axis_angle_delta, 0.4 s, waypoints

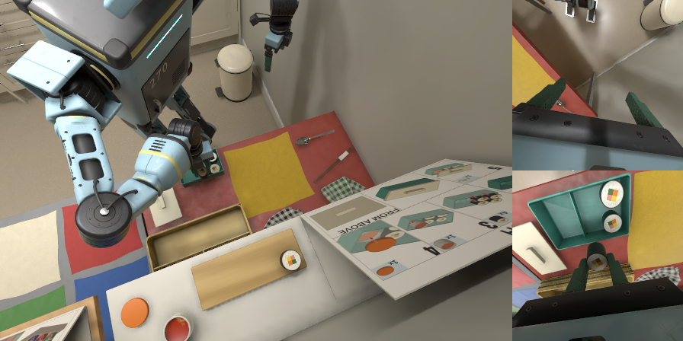R 310 -216 120, 19 -17 -97, 68 74 0, 35. L 358 266 233, 0 -1 -100, 1 100 -1, 110. Base. Camera 578 -406 964, -11 31 -94, 90 44 4

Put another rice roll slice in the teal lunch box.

right position: -2.0 1.6 -1.7; rotation: 0.55 0.83 -0.01 0.6; gripper: 3.3
left position: 0.0 0.0 -0.1; rotation: -0.07 0.98 0.18 0.1
base: 0.0 0.0 0.0
